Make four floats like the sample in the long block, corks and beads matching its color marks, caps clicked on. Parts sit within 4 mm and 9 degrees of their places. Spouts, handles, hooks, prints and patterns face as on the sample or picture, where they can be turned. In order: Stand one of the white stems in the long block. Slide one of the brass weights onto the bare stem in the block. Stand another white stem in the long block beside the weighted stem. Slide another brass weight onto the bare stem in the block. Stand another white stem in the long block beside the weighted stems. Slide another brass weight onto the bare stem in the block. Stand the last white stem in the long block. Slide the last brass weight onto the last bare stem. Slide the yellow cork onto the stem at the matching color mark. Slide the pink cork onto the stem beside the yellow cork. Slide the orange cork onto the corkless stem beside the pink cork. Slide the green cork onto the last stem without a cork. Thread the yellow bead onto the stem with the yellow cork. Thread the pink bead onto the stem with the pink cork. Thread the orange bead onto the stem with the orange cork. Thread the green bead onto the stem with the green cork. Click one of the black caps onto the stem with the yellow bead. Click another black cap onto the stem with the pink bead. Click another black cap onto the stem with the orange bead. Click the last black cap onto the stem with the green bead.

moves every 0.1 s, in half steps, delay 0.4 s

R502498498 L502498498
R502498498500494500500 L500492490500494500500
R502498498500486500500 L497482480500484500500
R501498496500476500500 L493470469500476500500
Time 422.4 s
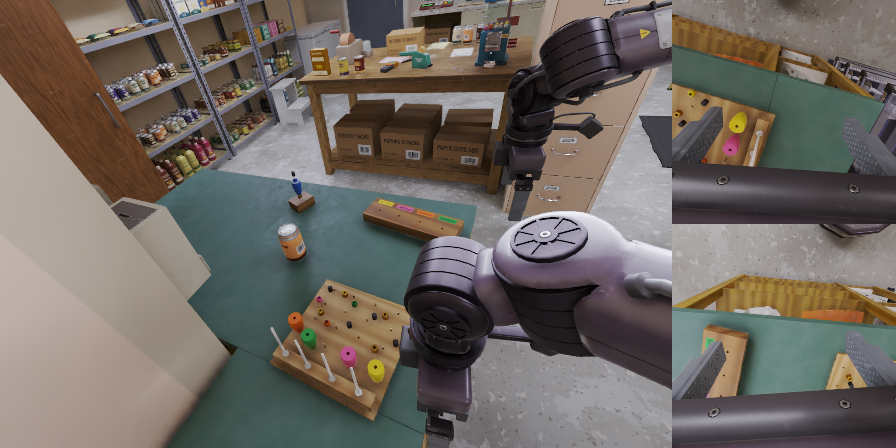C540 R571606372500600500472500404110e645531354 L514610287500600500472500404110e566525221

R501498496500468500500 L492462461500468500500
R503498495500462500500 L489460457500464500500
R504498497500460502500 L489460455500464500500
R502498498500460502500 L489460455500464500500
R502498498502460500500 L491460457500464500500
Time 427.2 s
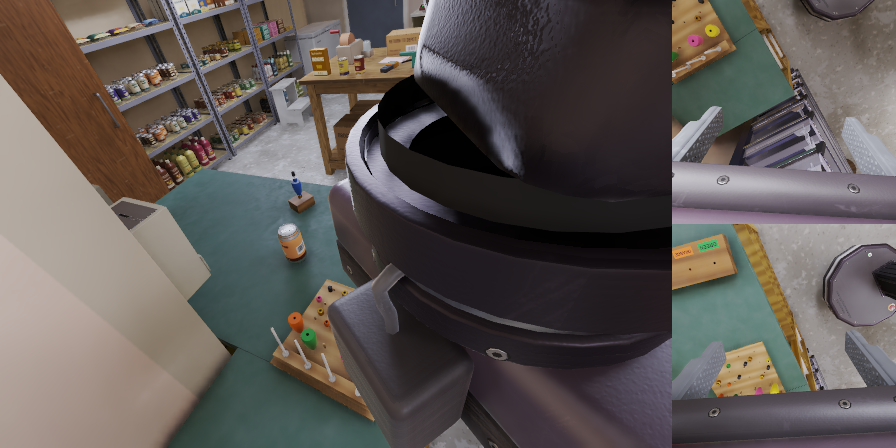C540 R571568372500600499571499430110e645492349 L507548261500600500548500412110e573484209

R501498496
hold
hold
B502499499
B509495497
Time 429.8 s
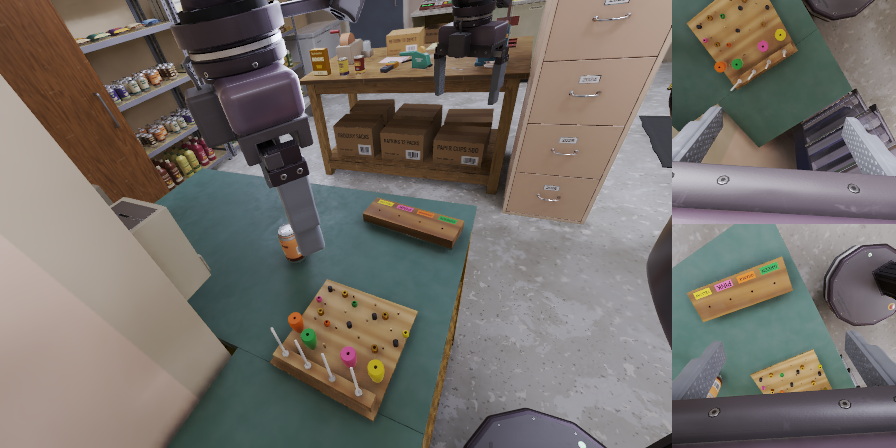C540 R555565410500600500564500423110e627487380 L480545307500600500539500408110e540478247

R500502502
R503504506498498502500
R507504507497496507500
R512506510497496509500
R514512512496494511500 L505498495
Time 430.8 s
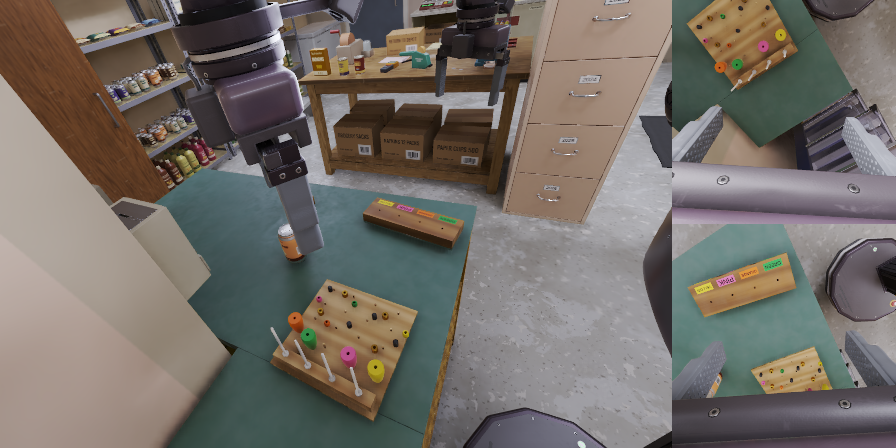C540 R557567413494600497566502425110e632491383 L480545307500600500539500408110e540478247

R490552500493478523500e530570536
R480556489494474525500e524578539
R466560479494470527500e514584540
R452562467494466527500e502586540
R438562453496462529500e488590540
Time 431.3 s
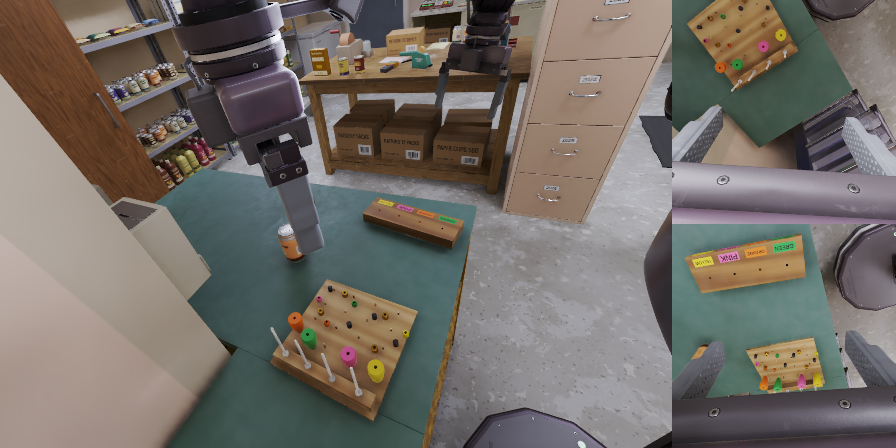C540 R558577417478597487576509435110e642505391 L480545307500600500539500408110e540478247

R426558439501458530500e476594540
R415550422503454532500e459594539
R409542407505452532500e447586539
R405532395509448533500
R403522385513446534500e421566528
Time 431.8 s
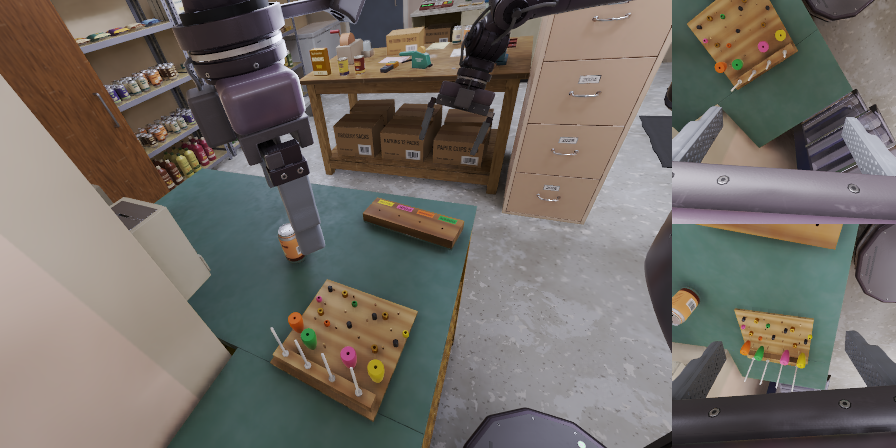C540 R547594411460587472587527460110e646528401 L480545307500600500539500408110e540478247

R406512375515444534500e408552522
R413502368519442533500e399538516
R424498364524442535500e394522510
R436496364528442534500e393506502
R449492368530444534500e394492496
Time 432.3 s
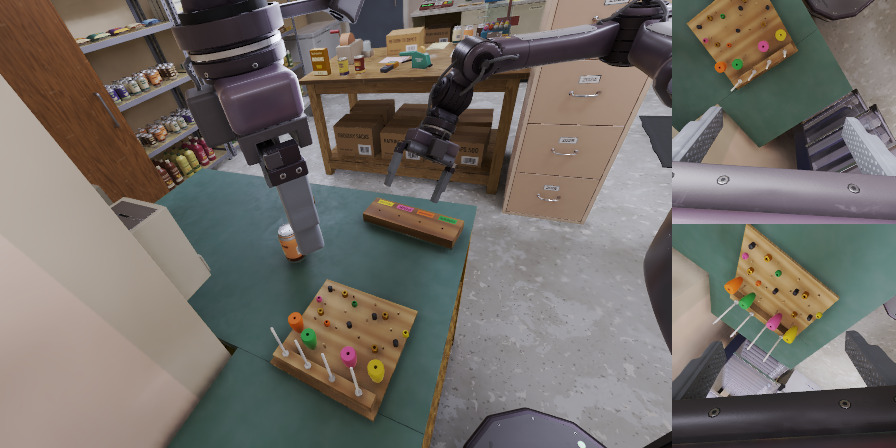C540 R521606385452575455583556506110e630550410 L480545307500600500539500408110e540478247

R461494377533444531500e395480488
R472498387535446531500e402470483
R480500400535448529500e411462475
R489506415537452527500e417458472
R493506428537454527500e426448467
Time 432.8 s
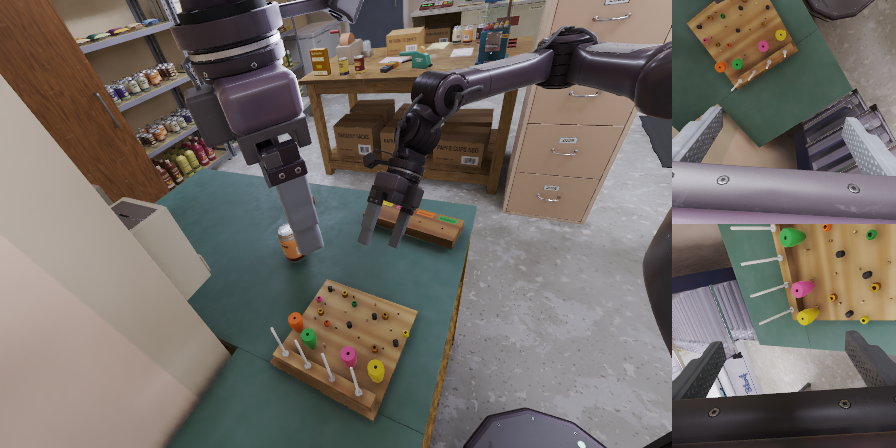C540 R501606348457572446543569558110e601554412 L480545307500600500539500408110e540478247

R497512444536458523500e436448465
R499512456536462521500e444452464
R499512468533466519500e452452463
R501512478531470517500e462454465
R500510486526474514500e468460466
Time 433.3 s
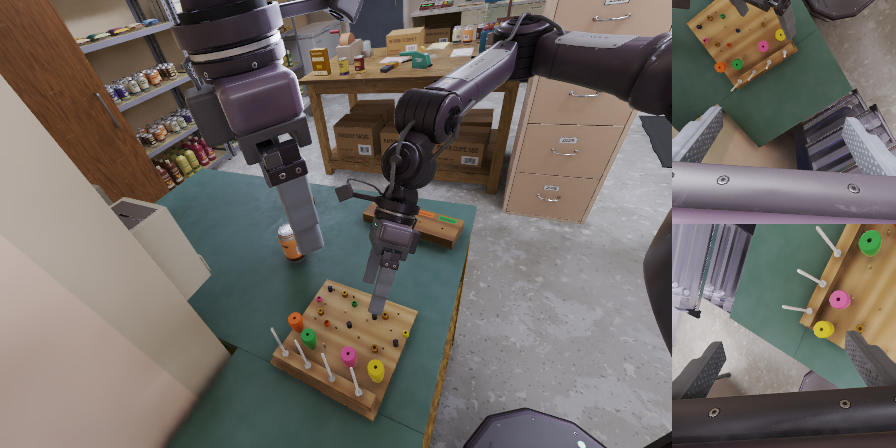C540 R495607322462579453489547588110e577543405 L480545307500600500539500408110e540478247

R501508492524478510500e475468471
R499506496520482509500e482474478
R500506498515486508500
R500502500511492506500
R502500500505496503500e497492494
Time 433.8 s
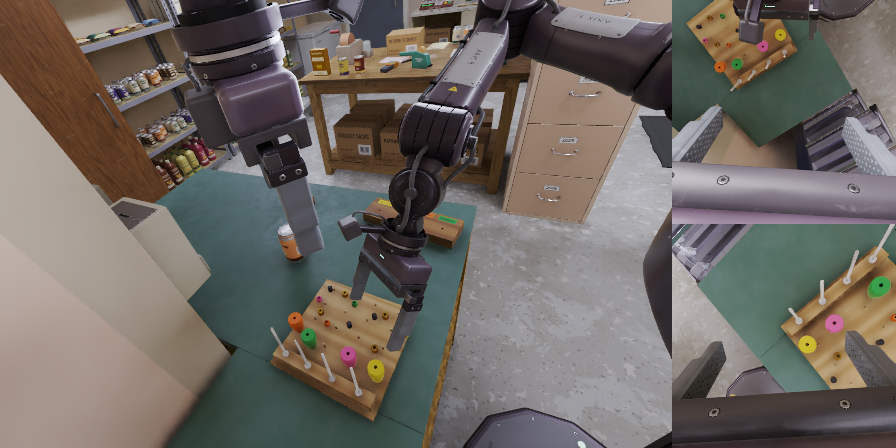C540 R495611314461585466455514588110e565530395 L480545306500600500539500408110e540478247

hold
hold
hold
hold
R500502498
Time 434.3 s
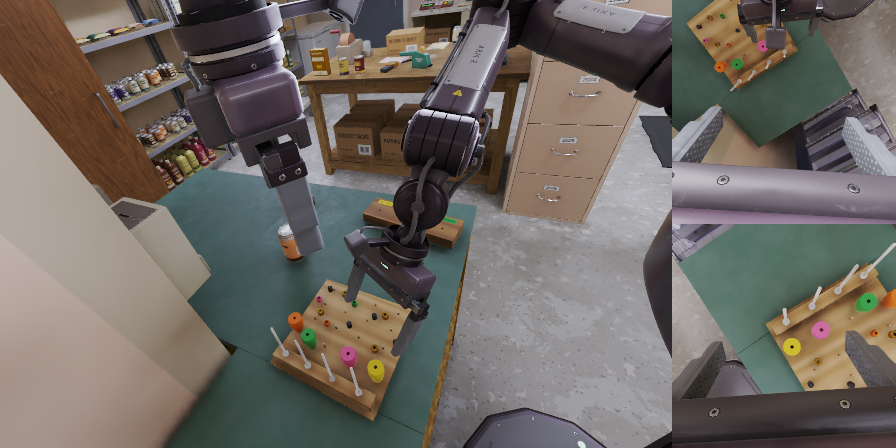C540 R494612314458587472444500583110e562525391 L480545306500600500539500408110e540478247

R498518498502498500500
R497538496502496500460
R493562495500494500460
R489582494498494500460
R489594494500492500460
R489594494500492500460e471552480
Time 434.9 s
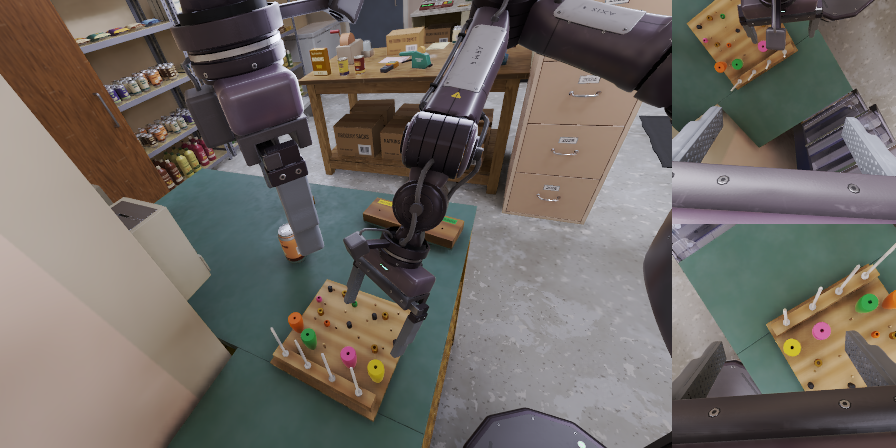C540 R494614314459587472444500583110e561525391 L480545307500600500539500408110e540478247

R491584493500494500460
R493570495500494502460
R495550497500496502460
R498532498500498500466
R500516498
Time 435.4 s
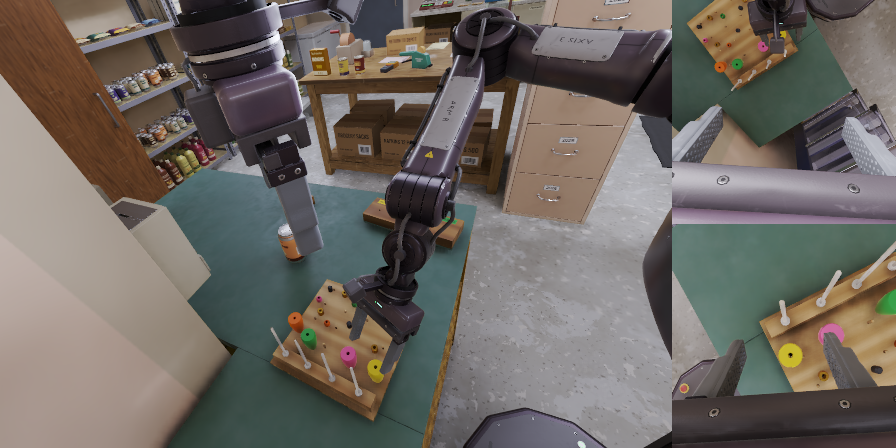C540 R491637313461587470439500579070e555538388 L480545307500600500539500408110e540478247

R502510498
hold
R502500498500498500500
hold
R502498500
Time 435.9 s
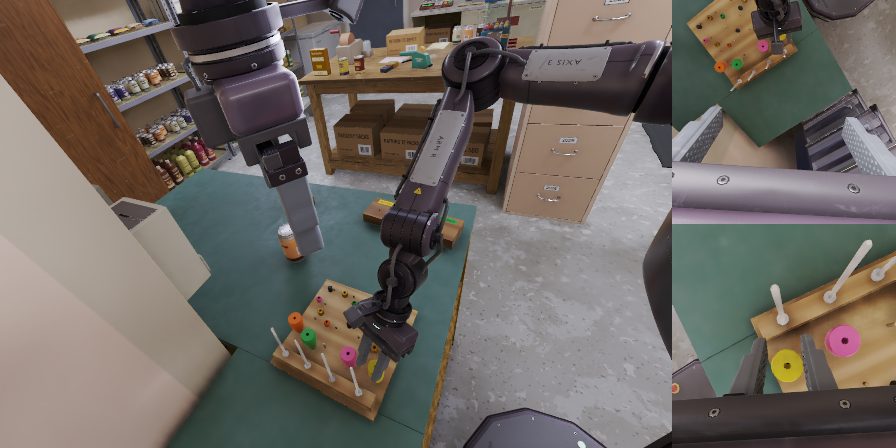C540 R489650312462587468436500577030e552546385 L480545306500600500539500408110e540478247

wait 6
R502498502
hold
R502500500
hold
R499500496
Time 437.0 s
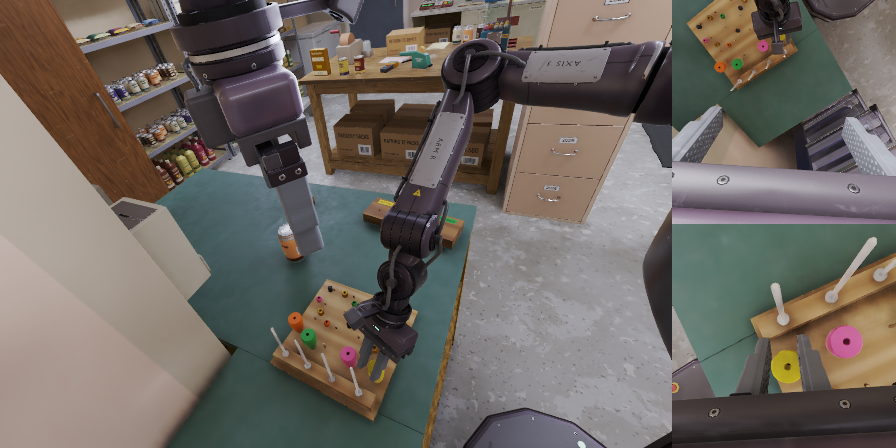C540 R489651312463587468435500576023e551547385 L480545306500600500539500408110e540478247

R490510489
R483520482
R478522477
R476520477
R483514484
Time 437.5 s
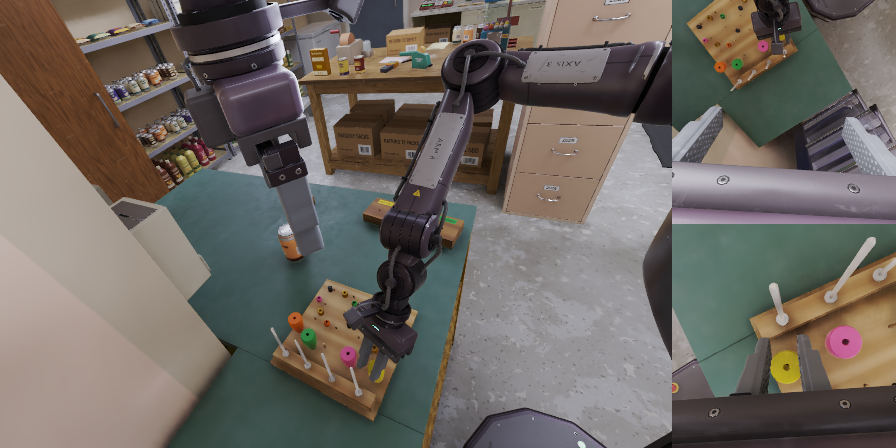C540 R489651312463587468435500576023e551547385 L480545307500600500539500408110e540478247

R493506491
hold
R502498498
R502498500498500500477
hold
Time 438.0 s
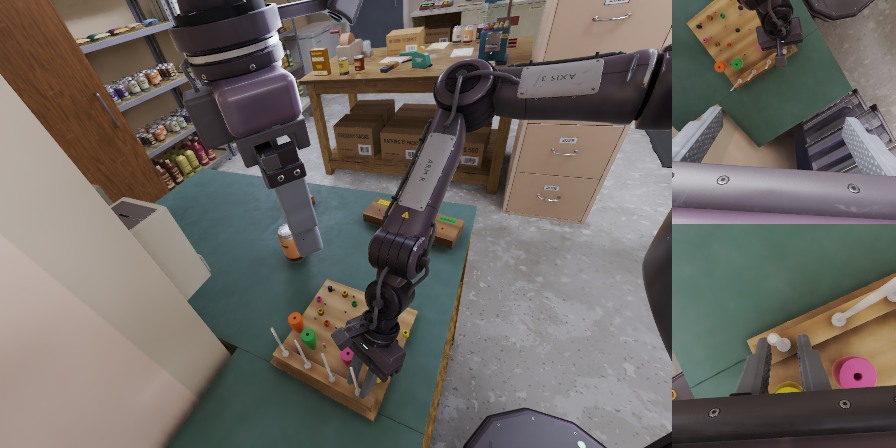C540 R483657307463587468435500576023e547552378 L480545306500600500539500408110e540478247

hold
hold
R502500500
hold
hold
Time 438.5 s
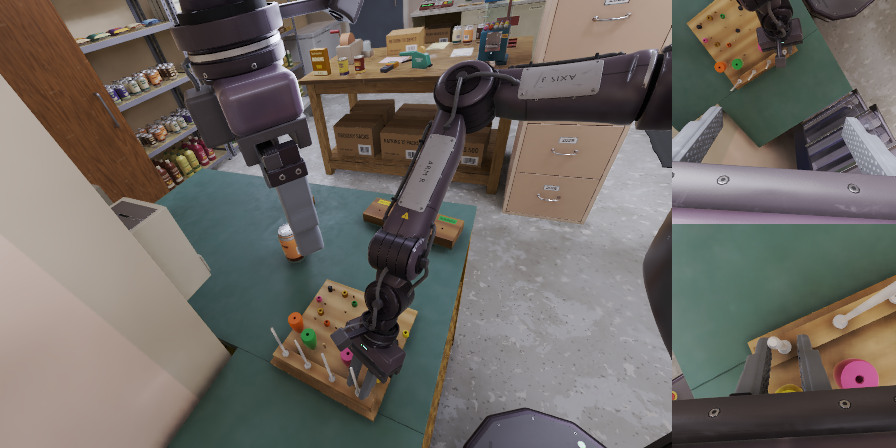C540 R483657307463587467435501576023e547552378 L480545306500600500539500408110e540478247

hold
R502480500
R502456500
R501438506
R505432517502502500500e510452515
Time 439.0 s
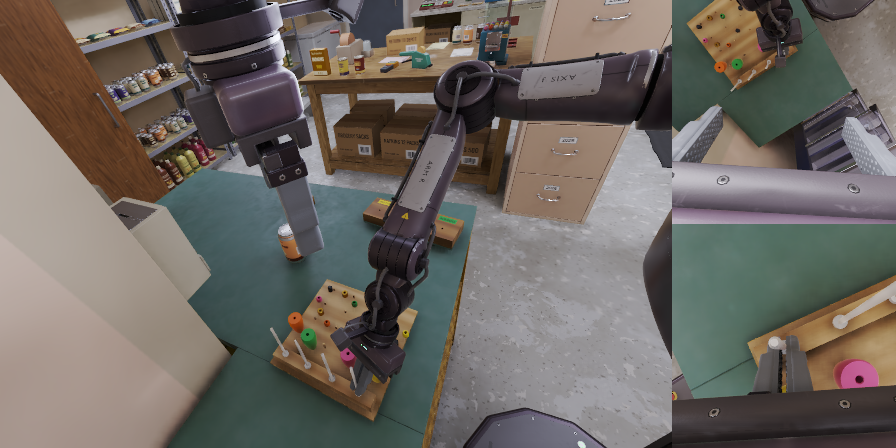C540 R483657307463587467435501576004e547552378 L480545306500600500539500408110e540478247

R511436543
R519450568500502500500
R524470589500504500500
R526484599
R524496604500502500500
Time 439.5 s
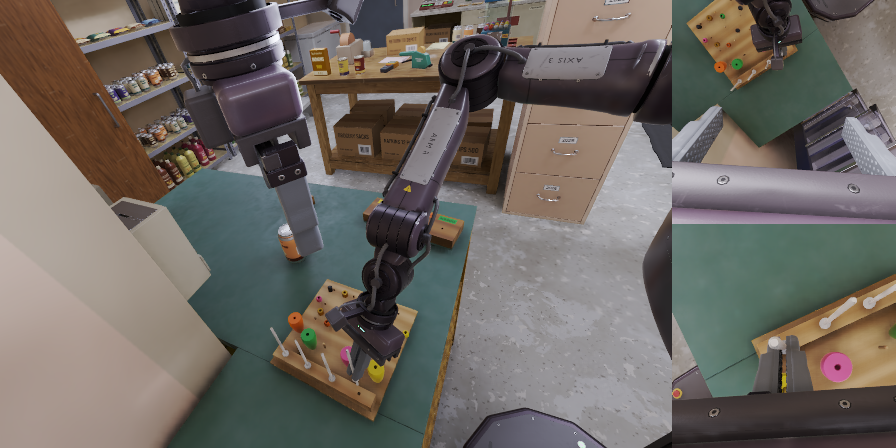C540 R483643310462587468436500577004e549544381 L480545306500600500539500408110e540478247

R526504603500504500500e569514554
R524506602500504500500
R526508601500504500500
R524506602500504500500e564512533
R524506602500504500500e561518529 Le497504509
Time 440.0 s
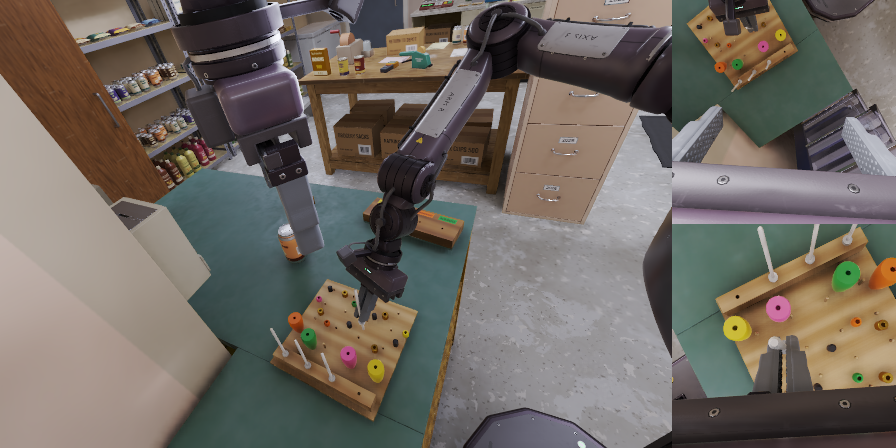C540 R489638336461587469438500579004e564538397 L480545307500600500539500408110e540478247

R524506602502504500500
R526506601502504500500
R526508601500504500500e547516515
R524506602500504500500e540520510
R526508601502504500500e531512507
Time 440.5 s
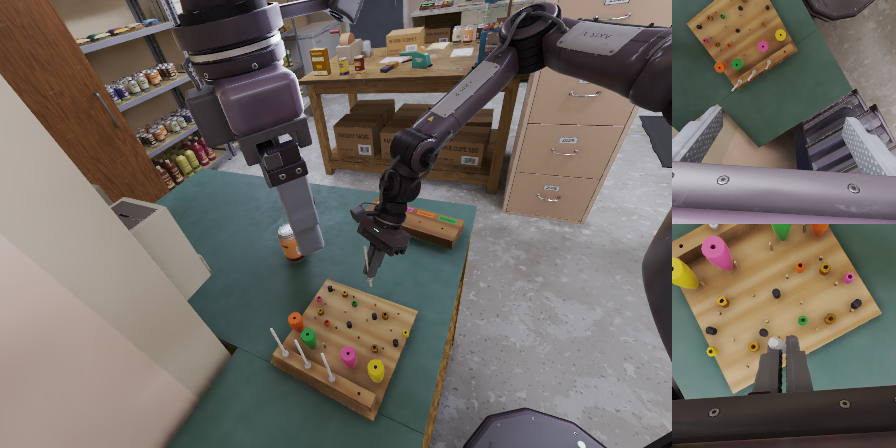C540 R495639365460587470441501581004e584542408 L480545307500600500539500408110e541479247

R526506601502504500500e521504503
R524504602500504500500
R524504602500504500500
R526506599502504500500e503514504
R526506599502504500500
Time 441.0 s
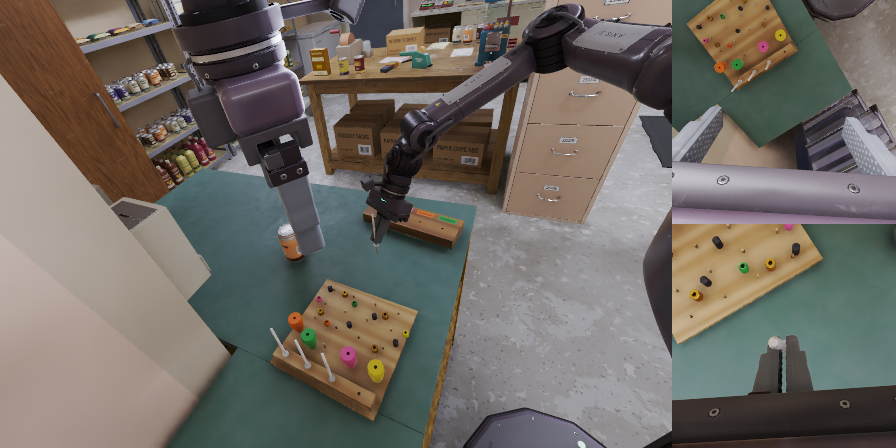C540 R502642394459587472444500583004e597545412 L480545307500600500539500408110e540478247

R526506601500504500500
R524504602500504502500
R523504594502504500500
R519504582502504500500
R515502560
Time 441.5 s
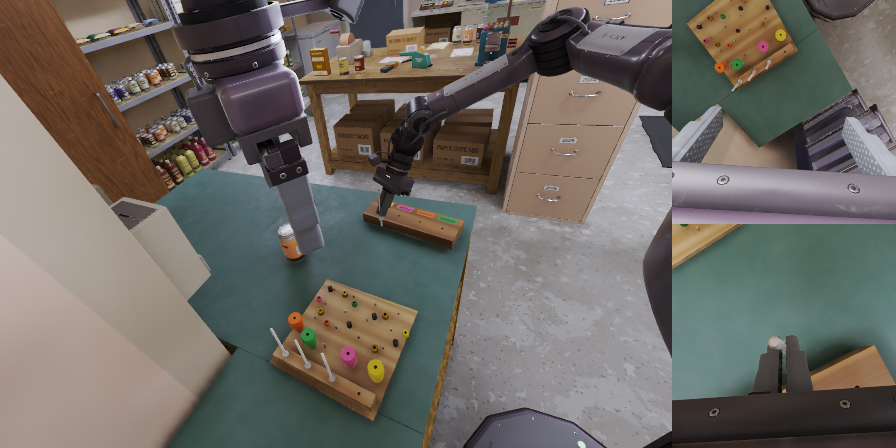C540 R508644424458587474447500585004e601547412 L480545307500600500539500408110e540478247

R512500539
R507498519
R504496510
hold
hold
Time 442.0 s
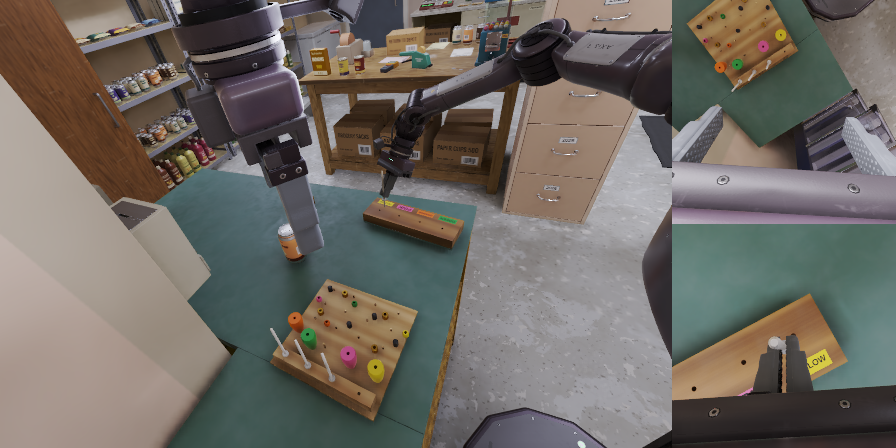C540 R513646446457587475450500586004e594550411 L480545307500600500539500408110e540478246

hold
hold
hold
R503496493
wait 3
R491498491
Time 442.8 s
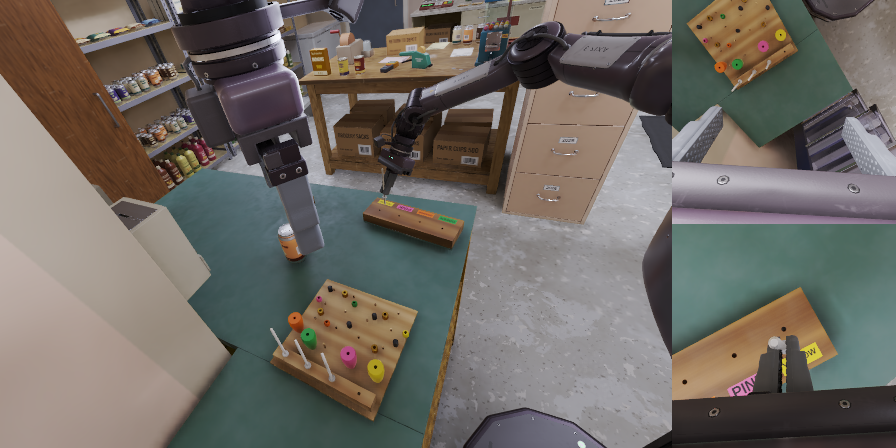C540 R514646449457587475450500586004e592551411 L480545307500600500539500408110e540478246

R479500485
R477502483
R484504486
R492508489
R499510494
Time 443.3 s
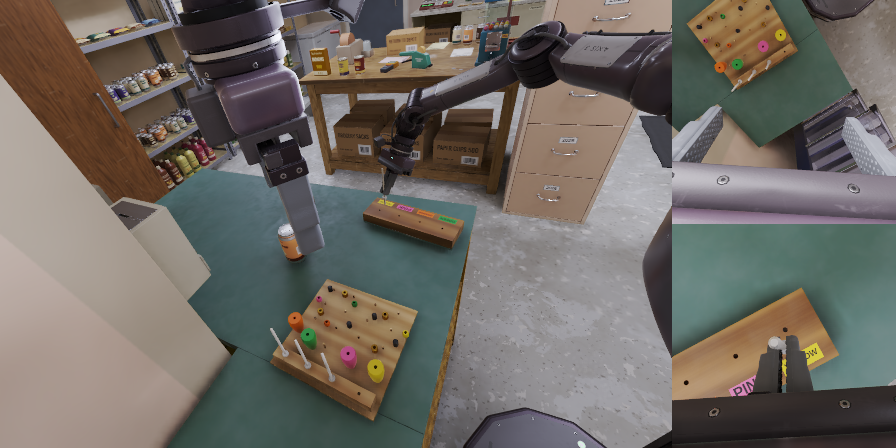C540 R513646448457587475450500586004e592551411 L480545307500600500539500408110e540478246

R502508498
R502510498
R501522496
R501530496
R503526495
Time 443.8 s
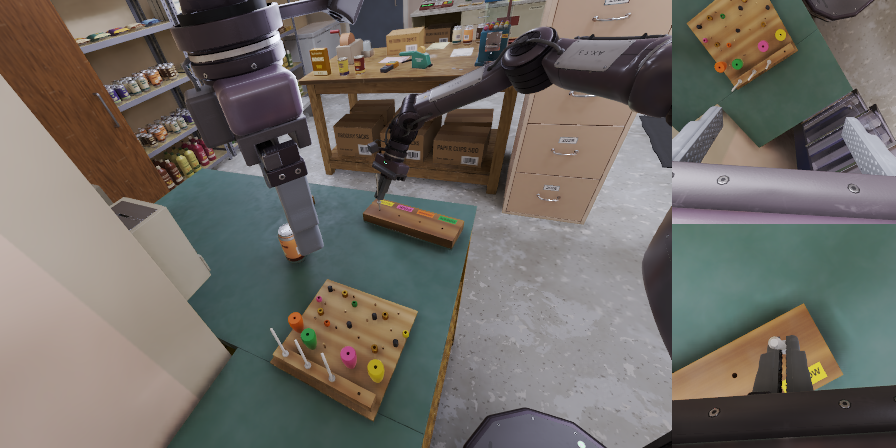C540 R509648446457587475450500586004e589553410 L480545307500600500539500408110e540478246

R503516495500500500513
hold
hold
R502498498
hold
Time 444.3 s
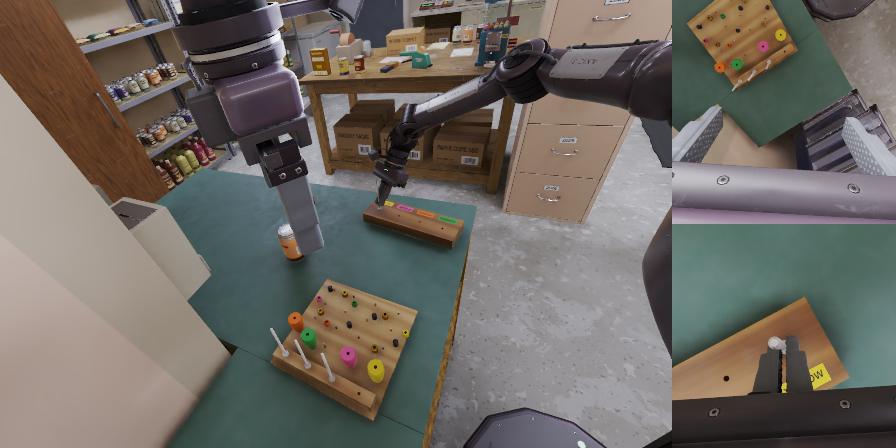C540 R509655446457587475450500586004e586557408 L480545307500600500539500408110e540478246

hold
hold
hold
R519484503
R534468511500500500509
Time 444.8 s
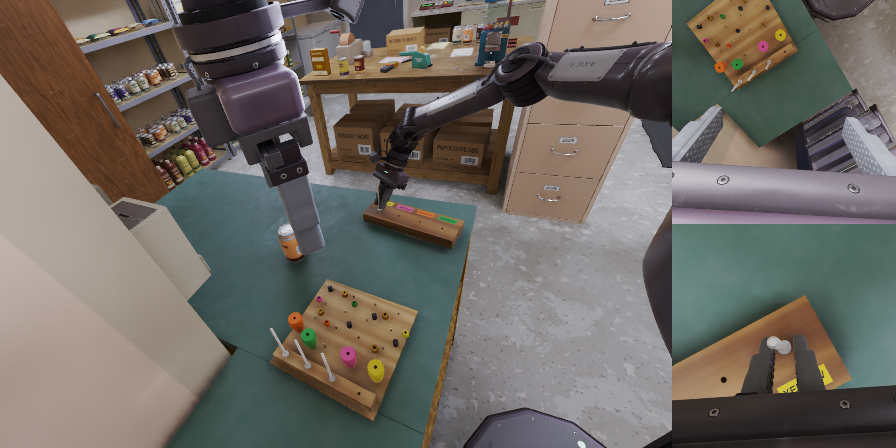C540 R509656446457587475450500586017e586558408 L480545307500600500539500408110e540478246

R542456510
R542452499500502500500
R523462476
R496476450500502500500
R470492426500502500500
R456504410500502500500
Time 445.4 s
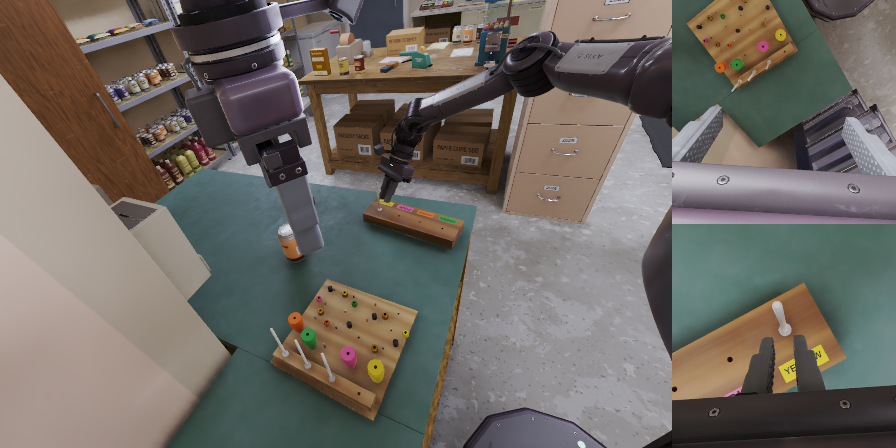C540 R514650448457587475450500586019e592553410 L480545307500600500539500408110e540478246

R448508403500502500500
R449510405500504500500
R449510405
R449510405500502500500e460506492
R449508405e458504488
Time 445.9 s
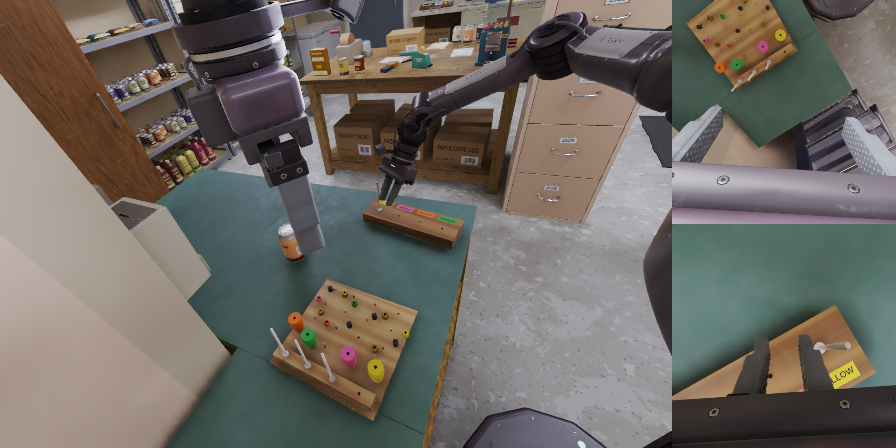C540 R511646434456587476452500588026e600549412 L480545307500600500539500408110e540478246

R449510405500502500500e453510487
R449510405500504500500e447514486
R449508405500504502500e447510482
R451510404
R451512408500502500500
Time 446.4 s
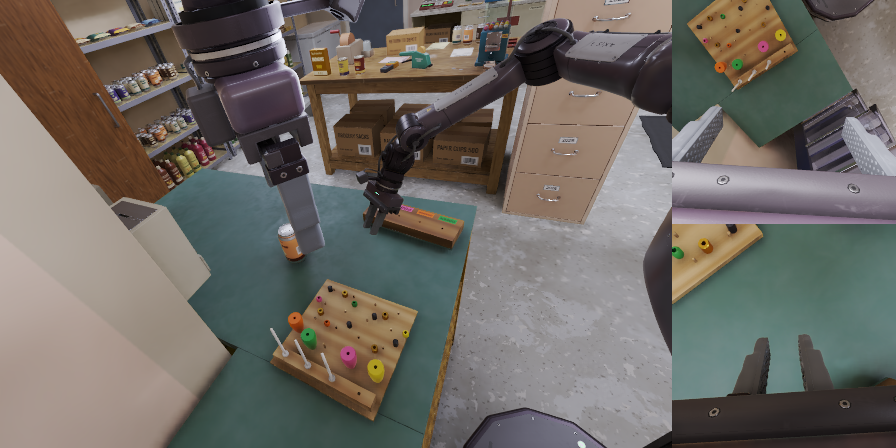C540 R497649408456587477454500589026e593550411 L480545307500600500539500408110e540478246

R454520414500504500500
R460524427
R474526449
R486522472
R496516488
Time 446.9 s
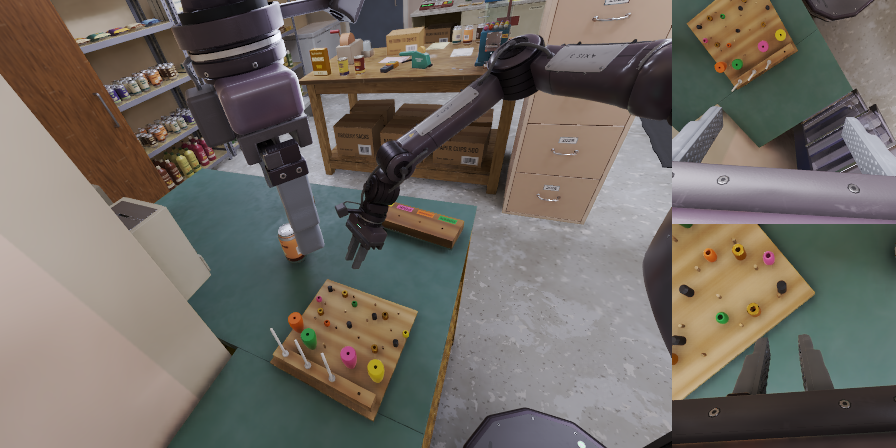C540 R483653382455587478456500590026e579554406 L480545307500600500539500408110e540478247

R501510496
hold
hold
hold
hold
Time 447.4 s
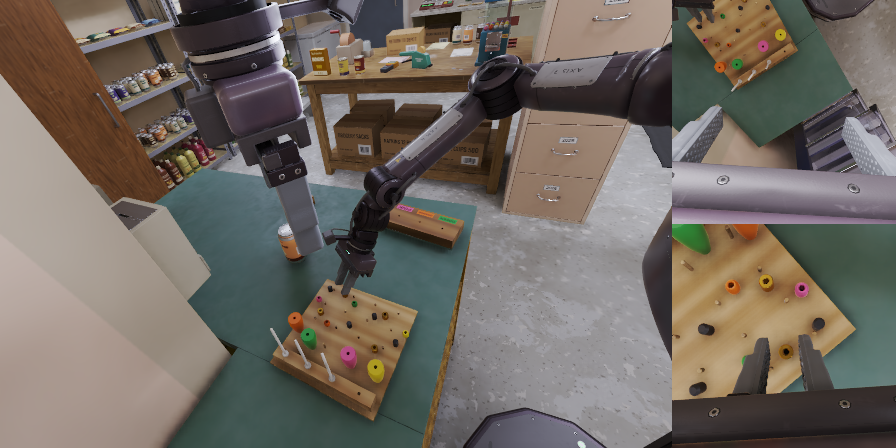C540 R476660370455587479458500591026e570559400 L480545307500600500539500408110e540478247

hold
R502498500
hold
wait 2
R500508498
R499518496
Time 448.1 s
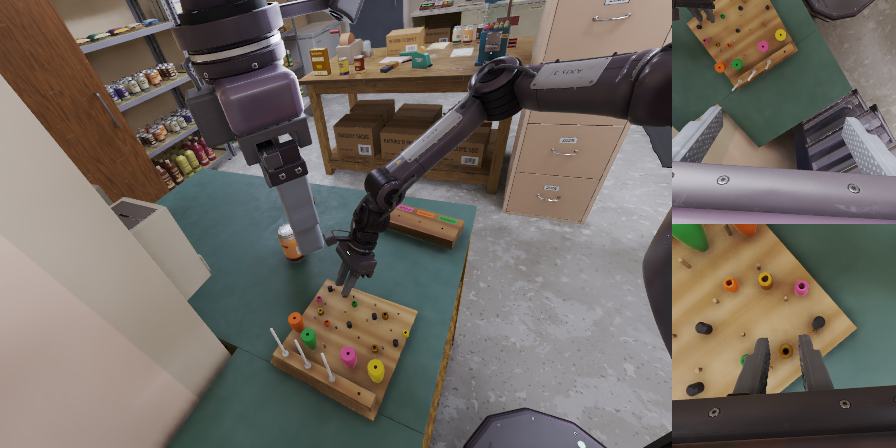C540 R476660370455587479458500591026e570559400 L480545307500600500539500408110e540478247

R499522496
R502520498
R502512500
R502506500
hold
hold
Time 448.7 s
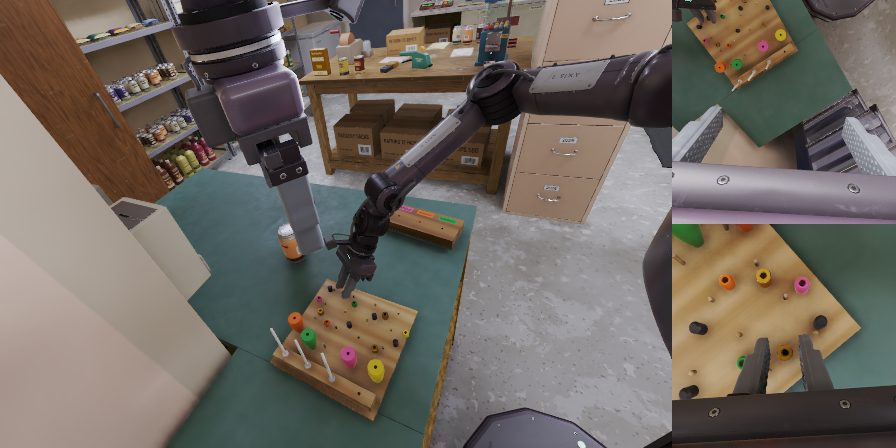C540 R475664370455587479458500591026e569561399 L480545307500600500539500408110e540478247

R501498496500500500474
hold
hold
hold
hold
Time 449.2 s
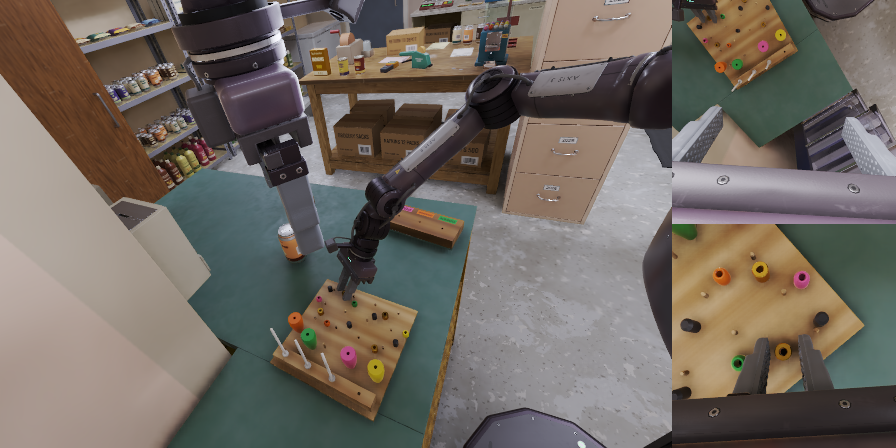C540 R476666370455587479458500591026e569563398 L480545307500600500539500408110e540478247

hold
hold
hold
R502478502
R505456507
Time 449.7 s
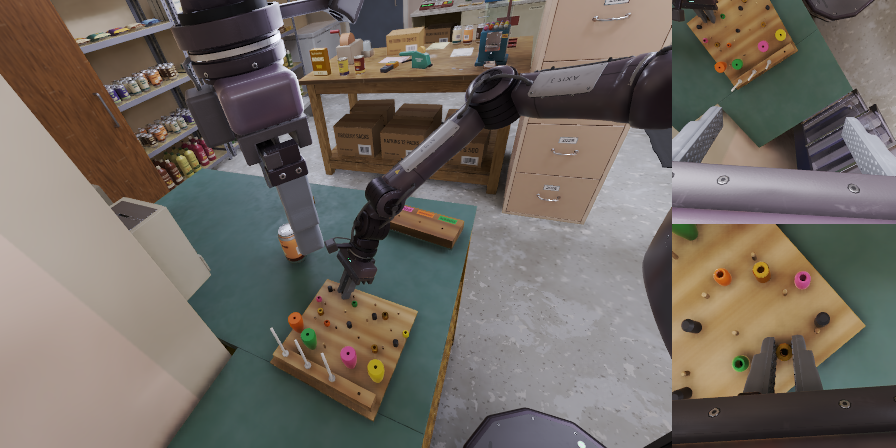C540 R476666370455587479458500591014e568563398 L480545307500600500539500408110e540478247

R516436526
R527428546
R536432565
R542444574
R545456582
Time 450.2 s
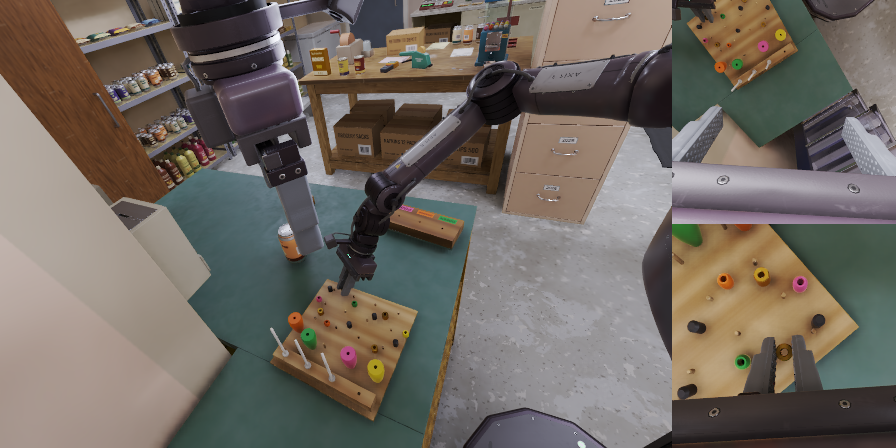C540 R476662371455587479458500591014e570560400 L480545307500600500539500408110e540478247

R545464584
R546468586e543478514
R548468586
R548468586
R548470586
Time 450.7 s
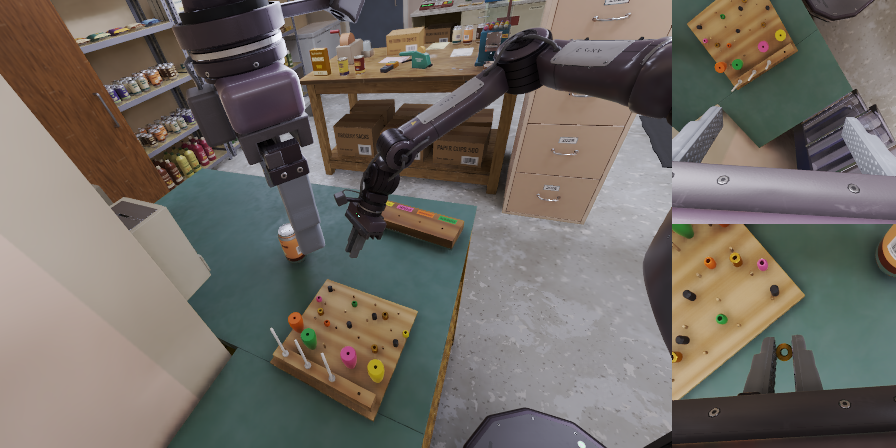C540 R486645389455587479458500591014e585551409 L481545307500600500539500408110e540478247

R546468588
R546468588
R546468586
R547470584
R543472578
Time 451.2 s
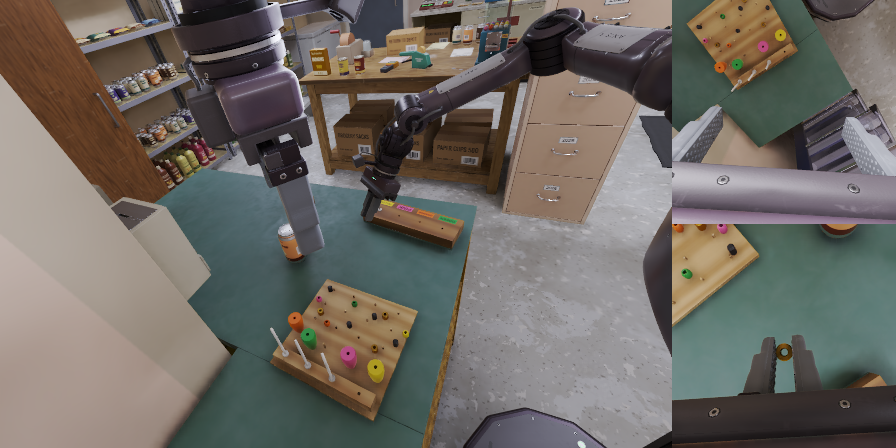C540 R498637414455587479458500591014e598546412 L480545307500600500539500408110e540478246

R535476569
R522486549
R511494531
R502500514
R498502502
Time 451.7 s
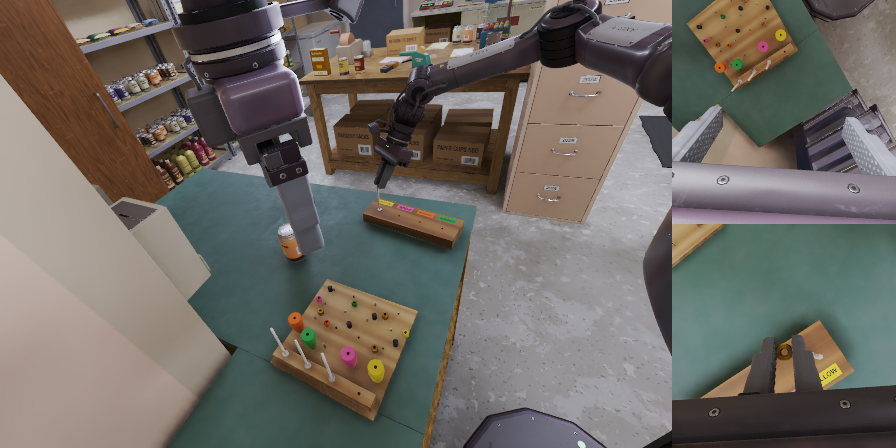C540 R510629439455586479458500591014e604544413 L480545307500600500539500408110e540478246

hold
hold
hold
R502498498
R499498496
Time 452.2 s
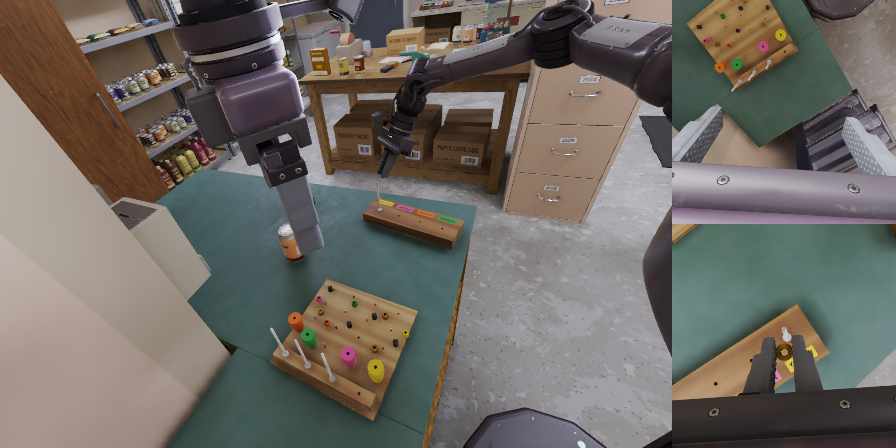C540 R513628448455587479457500590014e600543412 L480545307500600500539500408110e540478246

R489498492
R479500485
R477502485
R482502487
R493506491
R499508494
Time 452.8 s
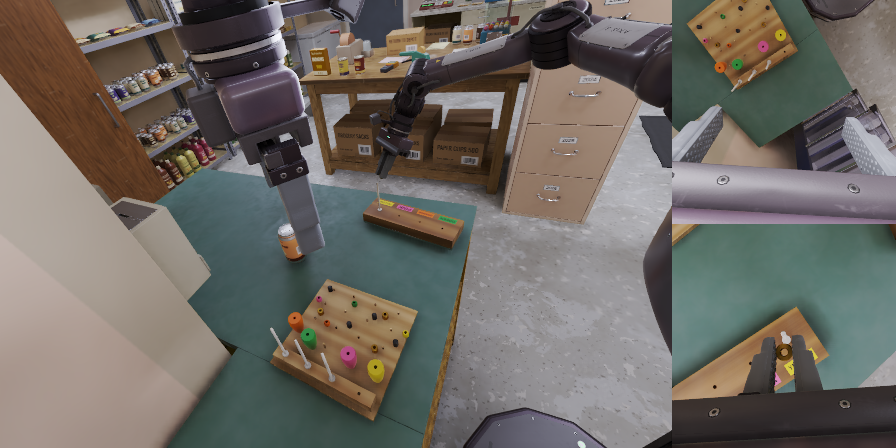C540 R511628447455587479458500591014e599544412 L480545307500600500539500408110e540478246

R502508498
R502512498
R502530498
R501550496
R501566496
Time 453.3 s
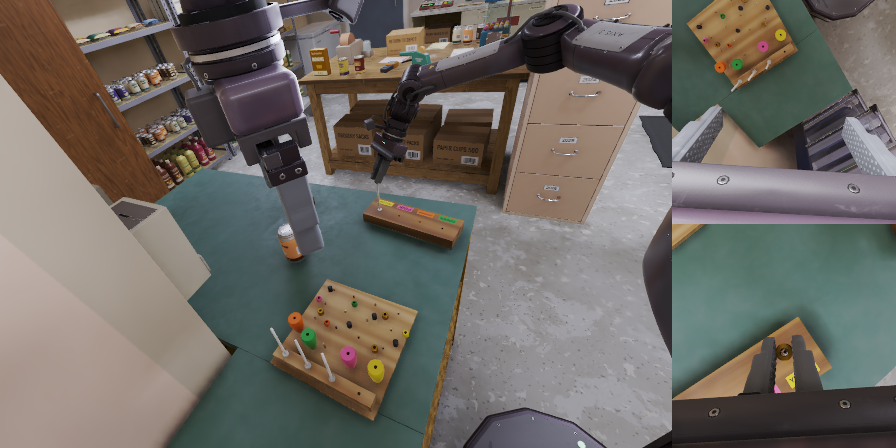C540 R508631445455587479458500591014e596545412 L480545307500600500539500408110e540478246

R502574498
R502572498
R501562496
R504540497
R504520497502502500510
